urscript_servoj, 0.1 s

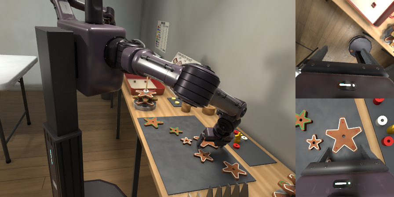R joints 85 99 -110 100 -45 17 -136, 389 -462 25, 32 35 -88, 75 -67 0, 100. L joints -2 129 2 117 -70 34 127, 384 402 255, 0 0 -100, 5 -100 0, 110. Torso joints 767. Base. Camera -368 -758 555, 66 64 -40, 72 -68 10
servoj([1.4809, 1.7355, -1.9273, 1.7439, -0.7923, 0.3039, -2.3796]) # right
rq_move(23) # right
servoj([-0.0293, 2.2508, 0.0357, 2.0334, -1.2232, 0.5947, 2.2104]) # left
rq_move(0) # left
set_torso([0.767])
set_base([0.000, 0.000, 0.0000])

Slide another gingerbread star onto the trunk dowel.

servoj([1.4766, 1.7345, -1.9322, 1.7432, -0.7828, 0.3033, -2.3801]) # right
set_base([0.000, 0.000, -0.0002])
